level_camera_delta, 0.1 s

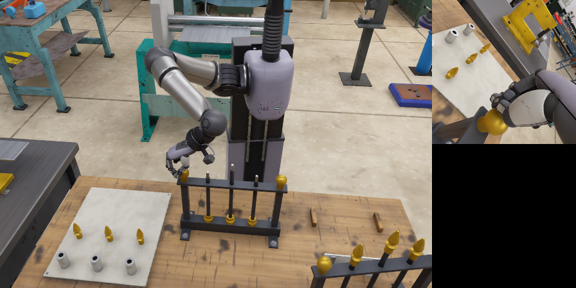R -106 678 732, -2 100 0, -99 -2 10, 0, tips 25 46 97, 17 43 103, 5 46 106, -9 37 45. Base. Camera 906, 0 61 79, 100 0 0

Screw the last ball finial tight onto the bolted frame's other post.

R505500503500500499504t494479506i501509503m500502499r501500502 B500500500
